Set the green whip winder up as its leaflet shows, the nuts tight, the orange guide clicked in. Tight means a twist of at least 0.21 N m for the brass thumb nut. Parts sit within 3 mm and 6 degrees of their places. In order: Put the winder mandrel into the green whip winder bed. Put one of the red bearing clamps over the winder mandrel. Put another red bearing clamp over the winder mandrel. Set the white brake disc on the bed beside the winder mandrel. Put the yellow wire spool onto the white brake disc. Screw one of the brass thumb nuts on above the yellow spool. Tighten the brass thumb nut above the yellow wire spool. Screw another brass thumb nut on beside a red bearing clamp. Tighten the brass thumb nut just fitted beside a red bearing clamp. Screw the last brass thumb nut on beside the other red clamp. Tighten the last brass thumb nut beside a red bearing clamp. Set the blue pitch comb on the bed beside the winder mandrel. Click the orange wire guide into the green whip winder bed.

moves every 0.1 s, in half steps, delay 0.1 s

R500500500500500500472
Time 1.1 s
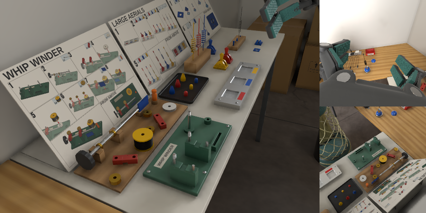C533 R553528349446523419428537559112e646454480

R487508506506500500500
R468520515516500500500
R443534526527502497500
R424544535534502496500
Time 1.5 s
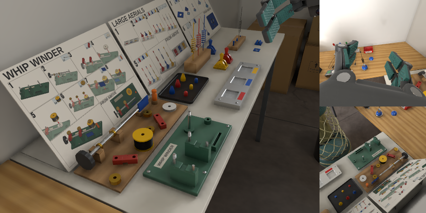C533 R546532353446532422429531563084e644455479

R415548540540502497500
R411550544543502497500
R411550544543500497500e450532491
R411552541543500497500e444530482
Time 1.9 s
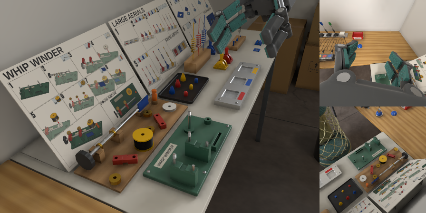C533 R528543362447555436429513569084e634463480

R411550541541500496500e444520470
R412550543543500494500e443512457
R412550543543498494500e441508448
R411550541543498494500e439508439
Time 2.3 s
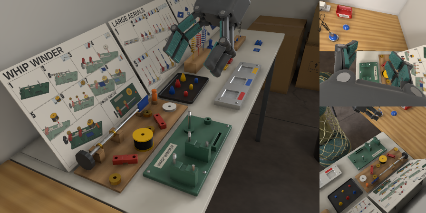C533 R509554371450574455428494569084e621468473

R409550542543498494500e439508434
R412550543543496494500e438512427
R412550543543496494500e437516422
R411550544542496493500e434522419
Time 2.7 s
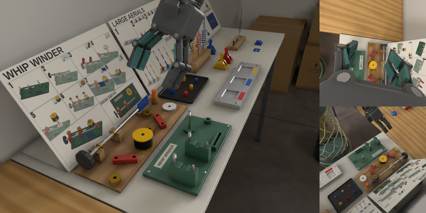C533 R490565381456587478425478562084e607473460

R411550541542496493500
R412552543542496493500
R420556539539496493500
R428560534536496492500
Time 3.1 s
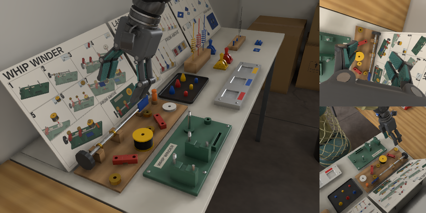C533 R472576390463593502421467551084e593482443

R443568526527498495500
R458574519521498497500
R474578513514498498500
R485576508e476540473
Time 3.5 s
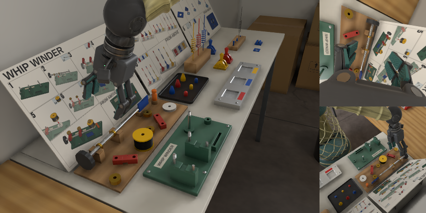C533 R462592395467593516418464544084e583495433

R494566502504500502500e484530482
R499552498e489524491
R500532497e493514495
hold
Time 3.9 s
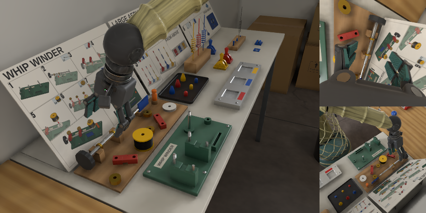C533 R461603395467593518418463543084e581500430

hold
hold
R500500500500500500462
hold
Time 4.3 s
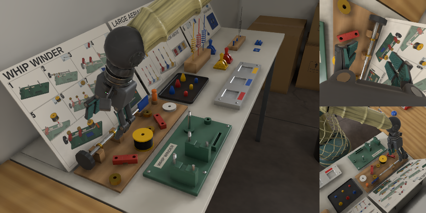C533 R461604395467593518418462543082e581500430

hold
hold
hold
hold
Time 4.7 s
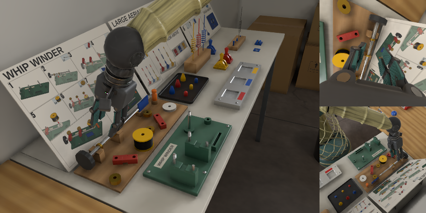C533 R461604395467593518418462543046e581501430

hold
R498514504
R495536507
R491556511
R488560511
R488554508
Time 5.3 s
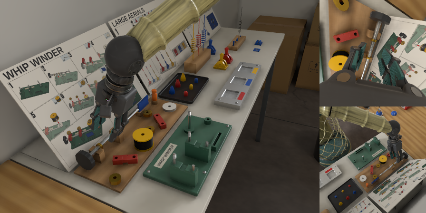C533 R460612397467593518418463543046e578508430

R491542505
R494526502
R498512501500498500500
hold
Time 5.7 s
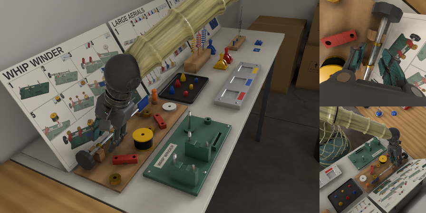C533 R458620398467593518418463543046e577513430

R500498500
hold
hold
R500500500500500500460
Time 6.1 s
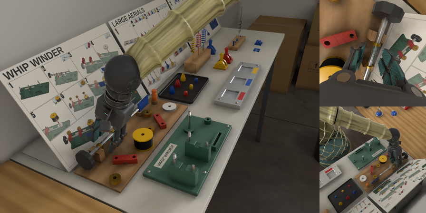C533 R458620398467593517418463543046e577513430

R500498500500500500460
R500498500500500500460
R500500500500500500470
hold
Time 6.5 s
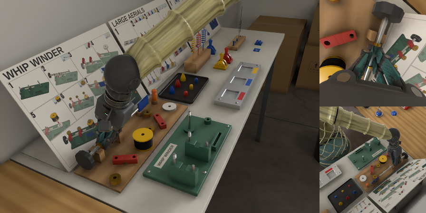C533 R458620398467593517418463543011e577513430

hold
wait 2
R500476500
R504452499
R516428494e515442502
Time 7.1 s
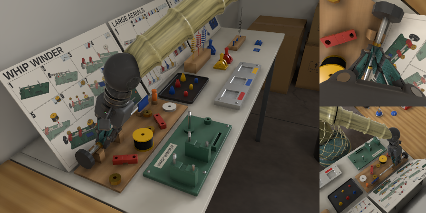C533 R458616398467593517418463543011e578510431

R535422485
R560438477
R583466470499502498500
R594488465
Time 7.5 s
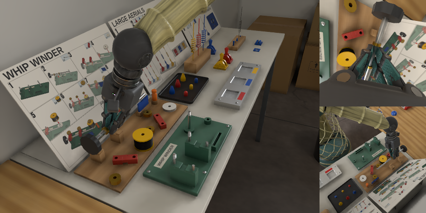C533 R470604394466593517418462543011e584494433

R597494462
R599498461499500496500e529438496
R599500464e529440490
R599500464e528446489
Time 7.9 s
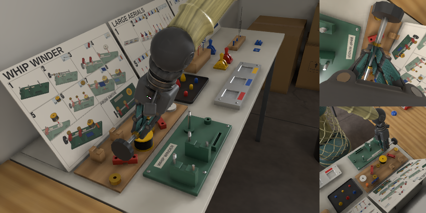C533 R490603386467593517418463543011e590479432

R597500462497500497500e526450487
R593504463
R587512466
R564528476500502497500
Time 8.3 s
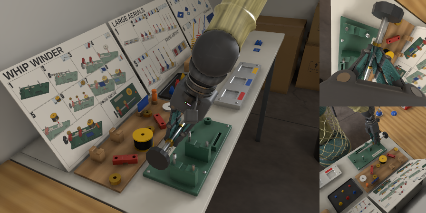C533 R510604379468593516418464544011e596469428

R541538486
R519534494
R506520498
R502510499
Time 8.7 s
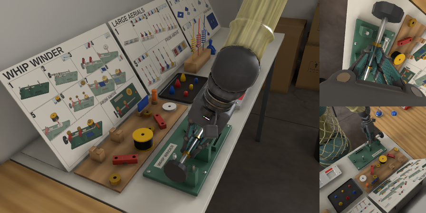C533 R515611377469594517417465544011e594470425

R502508499
hold
hold
hold
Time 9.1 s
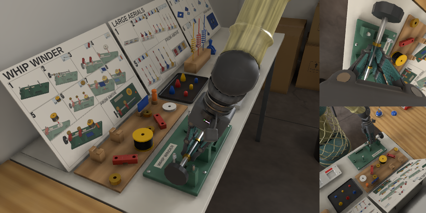C533 R515612377469594517418465544011e594471425

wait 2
R499500498499500498500
R499500498497498497500
R497502500498498494500
R498502501498500494500
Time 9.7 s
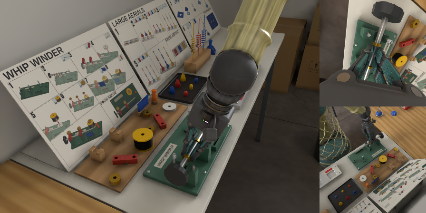C533 R515613376471595515416468544011e593473427

R500504500
R500506500499500498500
R500506500
R500508500
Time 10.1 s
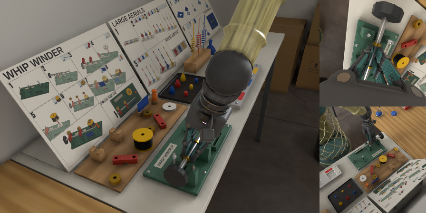C533 R515614377473595514416470544011e592475429

R502510499
R502512499
hold
hold
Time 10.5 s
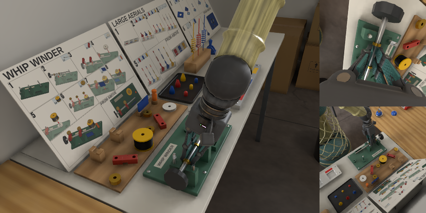C533 R515616377473595514416469544011e591476428

hold
R500502500500500500521
hold
hold
hold
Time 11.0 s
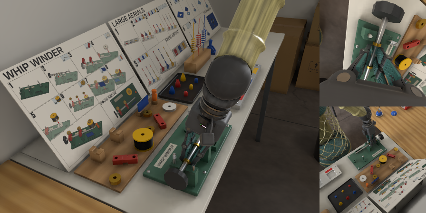C533 R515616377473595514416470544032e591476428

hold
hold
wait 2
R502476499500500500504e510484499
R497450500500502500500e519472507
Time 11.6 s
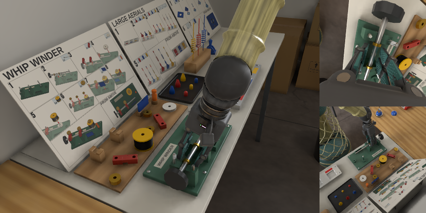C533 R515615377473595514416470544033e592475428

R486430502496510501500e524470519
R470428508490520504500
R441452515483538505500
R418482519477554504500
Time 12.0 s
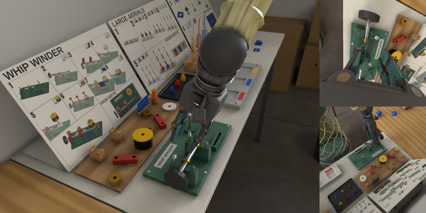C533 R508601378473595512425471559036e596471432

R405500520471562504500
R402502519471564504500
R405500520473564505500e472550498
R408502520474562504500e472548493
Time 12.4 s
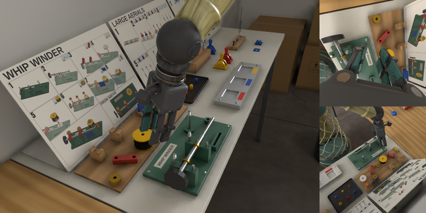C533 R488601382475597505461485591036e590483435

R415514519476558503500e471554491
R427528517480548502500
R454536508487530501500
R480534504494514502500
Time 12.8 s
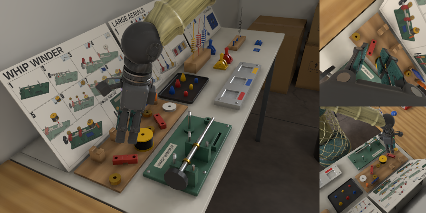C533 R473606386475597499495499600036e584495433

R496520501
hold
hold
R500522497
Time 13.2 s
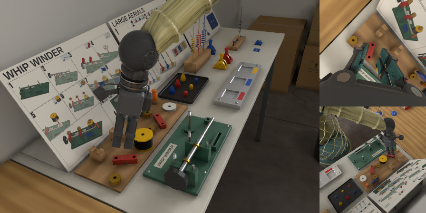C533 R472609386474597499496500600036e583496433

R502542496
R502554496
R500550497
R503542497
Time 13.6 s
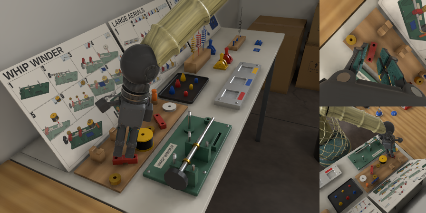C533 R472619385474597499496500600036e581502432

R502532499
R501518502
hold
hold
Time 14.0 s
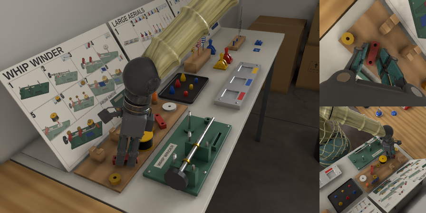C533 R473623385474597499496500600036e580504432

hold
hold
R500500500500500500464
hold
hold
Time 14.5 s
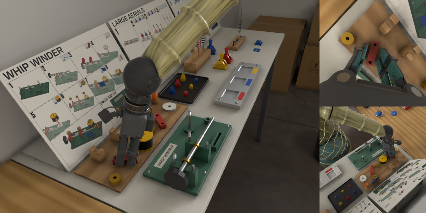C533 R473623385474597499496500600020e580504432

hold
hold
hold
R500474497e506480498
R502446499e511464501
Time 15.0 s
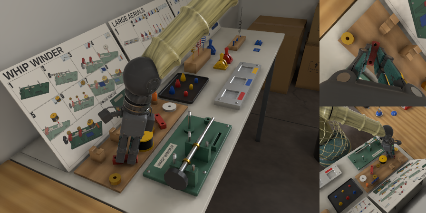C533 R473622385474597499496500600019e580503431

R506420498500502500500e518448503
R515412492500506500500
R538420480499516498500
R565440464500526497500
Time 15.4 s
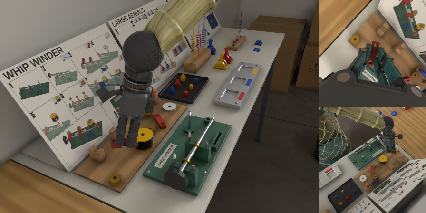C533 R477605383474596500502500600019e585489431

R584462456500532497500
R594480452500536497500e534414436
R597490452500538497500e536418423
R595492451500538497500e536426417
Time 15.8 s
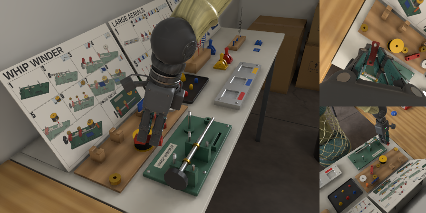C533 R495599374475597507528500596019e593470418

R585496457502534499500e531446435
R569502469502528499500e519470467
R542510481500518500500e506490489
R519514491e498500494
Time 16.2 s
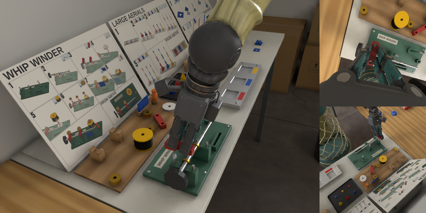C533 R510599367477596512546500589019e598462409

R505512496e496506495
R500510497e496506495
Re496504498
R500502500
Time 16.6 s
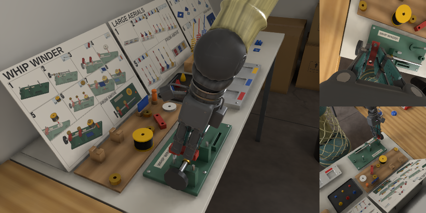C533 R510601366477596512547500588019e597463408

hold
hold
R502504499
R502508496
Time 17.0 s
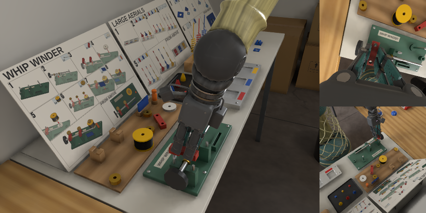C533 R510601366477596512547500588019e597463408

R502510496
R500508500
R500506500
R500506500
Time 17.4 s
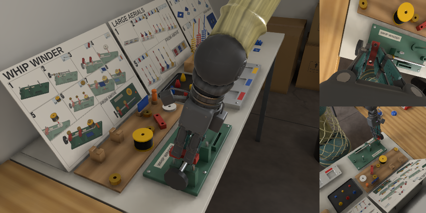C533 R510603366477596512547500588019e596464407

R500504500
hold
hold
R500512500
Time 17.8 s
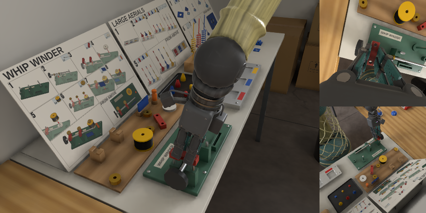C533 R510604366477596512547500588019e596465407

R500526500e487520506
R500532500e483526515
R500526500e485524516
R501514502e492514509
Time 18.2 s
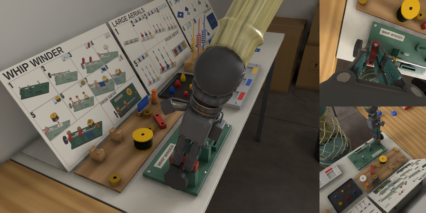C533 R510610366477597512547500588019e593469409

R502504499e497504503
R502502499e499502498
Re499500498
hold
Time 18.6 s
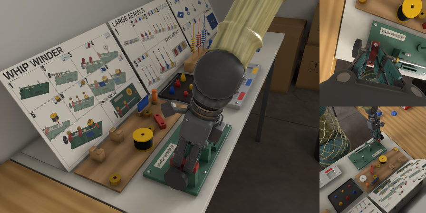C533 R510610366477597512547500588019e592470410

hold
R500502500500500500510
hold
hold
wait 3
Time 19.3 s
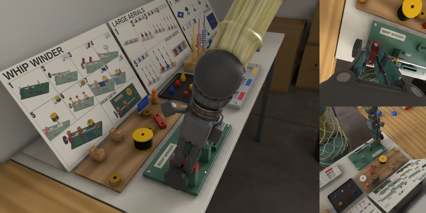C533 R510610366477597512547500588030e592470410

hold
hold
R500478500
R498458504500502500500
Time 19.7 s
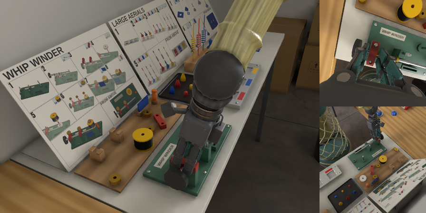C533 R510609366477597512547500588030e593469410

R492454531499512498500
R485468564499522498500
R476486588499528498500e506498537
R474500595499532498500e501506534
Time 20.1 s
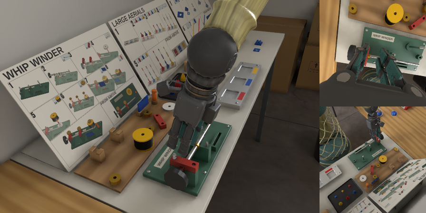C533 R508602378480597514559500581030e596466418

R474504595499532498500e498512534
R474504595500532500500e498514534
R475504599502534499500e497516532
R475506596502534499500e495516528
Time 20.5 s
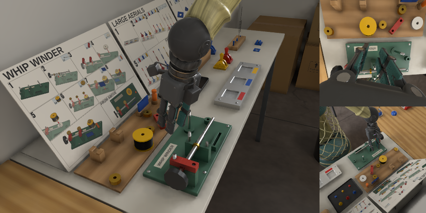C533 R502603398484597518577500564030e595469425

R475504596503532500500
R474504595501532502500
R476510588501530502500
R480516577503526500500
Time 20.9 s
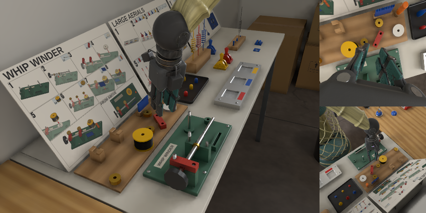C533 R497604418489597522590500544030e594474432

R487522552504518502500
R493524525501510502500
R498514510
R500504503
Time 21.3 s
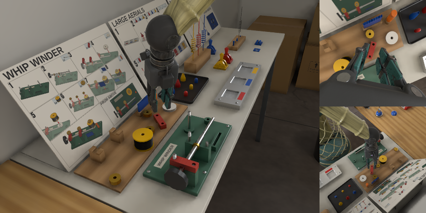C533 R495609426491597524593500536030e592478434

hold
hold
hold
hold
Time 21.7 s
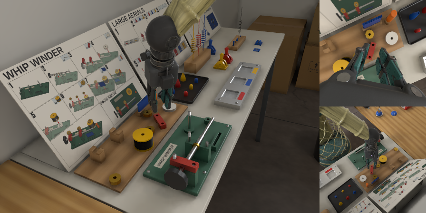C533 R495609426491597524593500536030e592478434

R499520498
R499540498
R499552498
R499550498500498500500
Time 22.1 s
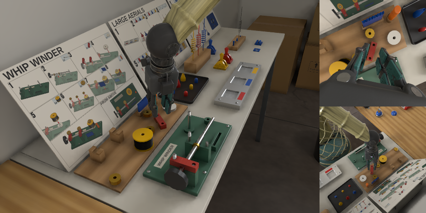C533 R494616426491597524593500536030e589482433

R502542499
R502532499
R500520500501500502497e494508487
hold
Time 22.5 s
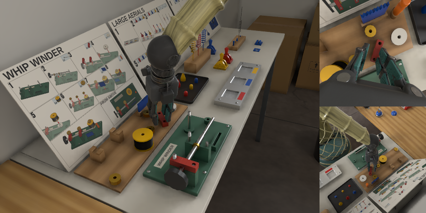C533 R495621426491597524593499537030e588485433

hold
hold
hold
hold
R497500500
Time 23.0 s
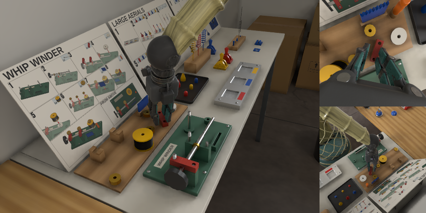C533 R495621426492597524593499537027e588485433

R497480500
R497456500
R500440500
R503450500
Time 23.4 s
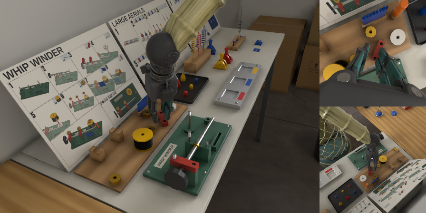C533 R494615425490597524593500537027e590480433

R500468500
R499484498
hold
R500498500
